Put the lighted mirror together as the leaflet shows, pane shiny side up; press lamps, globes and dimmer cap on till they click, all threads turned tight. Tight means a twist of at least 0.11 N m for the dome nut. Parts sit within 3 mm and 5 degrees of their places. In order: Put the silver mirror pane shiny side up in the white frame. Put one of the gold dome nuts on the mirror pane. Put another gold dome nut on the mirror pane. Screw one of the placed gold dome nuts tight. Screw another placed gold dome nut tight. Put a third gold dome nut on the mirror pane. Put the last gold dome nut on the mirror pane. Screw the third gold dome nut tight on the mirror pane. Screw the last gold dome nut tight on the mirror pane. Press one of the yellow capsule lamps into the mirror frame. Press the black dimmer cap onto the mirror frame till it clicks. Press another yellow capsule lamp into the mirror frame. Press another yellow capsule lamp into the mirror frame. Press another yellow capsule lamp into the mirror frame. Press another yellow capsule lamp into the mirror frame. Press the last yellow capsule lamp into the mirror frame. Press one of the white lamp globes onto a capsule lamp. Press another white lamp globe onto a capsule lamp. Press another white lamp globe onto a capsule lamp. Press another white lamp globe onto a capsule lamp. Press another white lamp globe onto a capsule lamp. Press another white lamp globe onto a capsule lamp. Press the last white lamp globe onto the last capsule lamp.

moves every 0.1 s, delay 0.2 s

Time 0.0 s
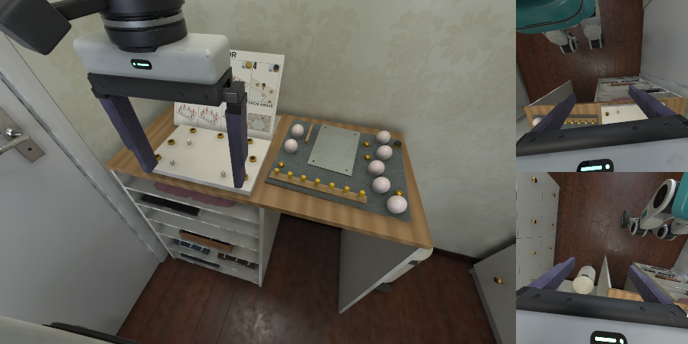C547 R616573249500600500402500521128e624519175 L476558303500600500402500521128e404510300 E512546

hold
B500500505
B500500516
B500500524
B500500521
B502500509
B511500501
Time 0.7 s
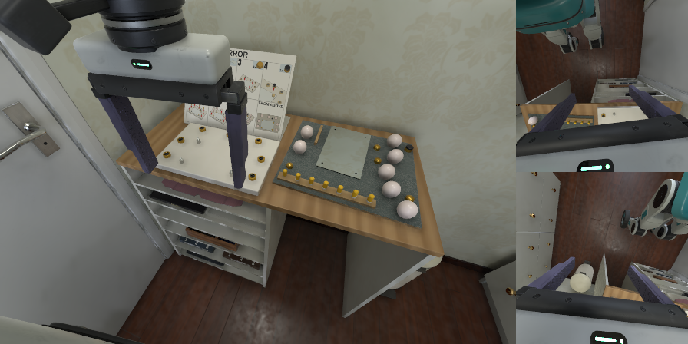C547 R616573249500600500402500521128e624519174 L476558303500600500402500521128e405510301 E512546

B524500499
B537500499
B548500500
B555500500
B559500500
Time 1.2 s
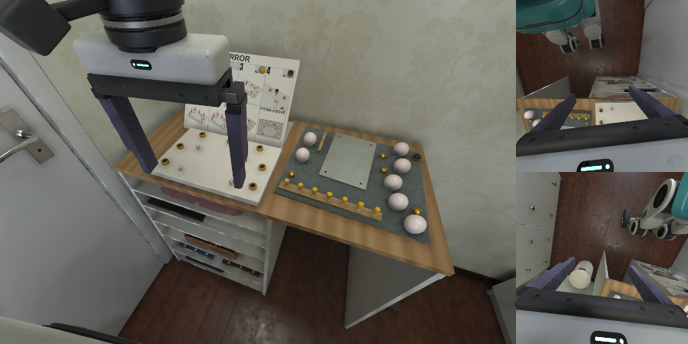C547 R616573249500600500402500521128e624519173 L476558303500600500402500521128e403510298 E512546

B560500500
B557500500
B550500500
B540500500
B528500500
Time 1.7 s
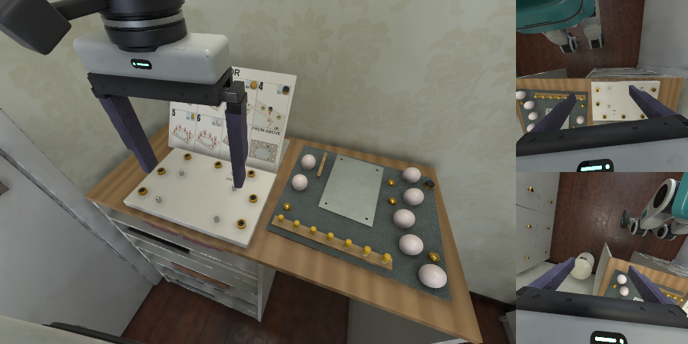C547 R616573249500600500402500521128e624519175 L476558303500600500402500521128e404510300 E512546

B515500500
B504500496
B498500485
B498500470
R501500499 L501500500 B500500455
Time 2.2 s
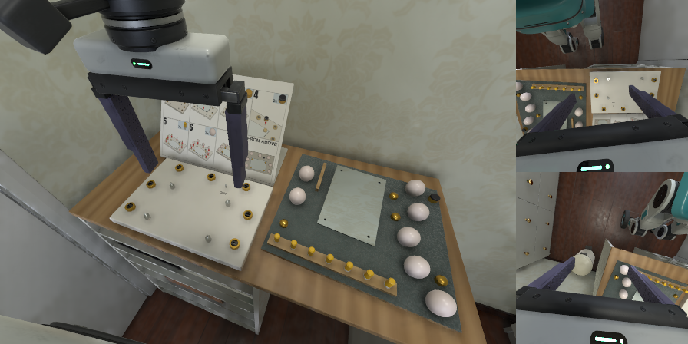C547 R616573249500600500402500521128e625519175 L476558303500600500402500521128e404510300 E512546

B501500444
L501500500 B501500436
R500500499 B501500432
B500500432
B500500436
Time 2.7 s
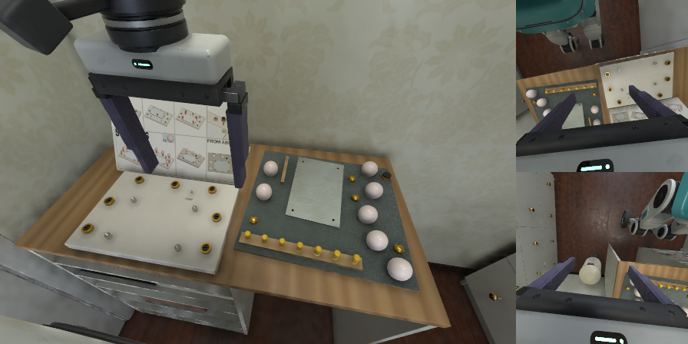C547 R617573249500600500402500521128e624519175 L476558303500600500402500521128e404510300 E512546

L500500500 B500500444
B500500455
B500500469
R499500501 L499500500 B500500484
L498500500
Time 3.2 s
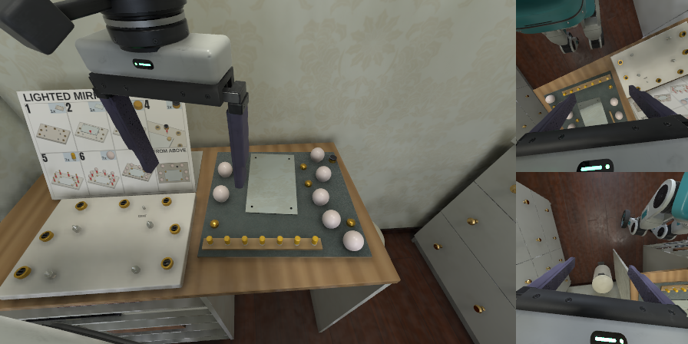C547 R616573249500600500402500521128e624519175 L476558303500600500402500521128e404510300 E512546

hold
hold
hold
hold
E490499
E465496
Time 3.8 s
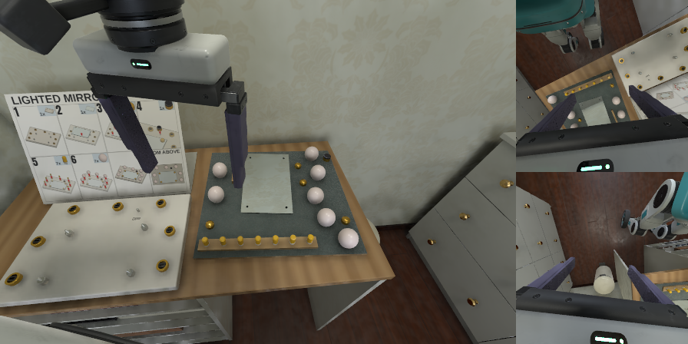C547 R616573249500600500402500521128e624519175 L476558303500600500402500521128e404510300 E512546

E437493
E419492
E423492
E447495
hold
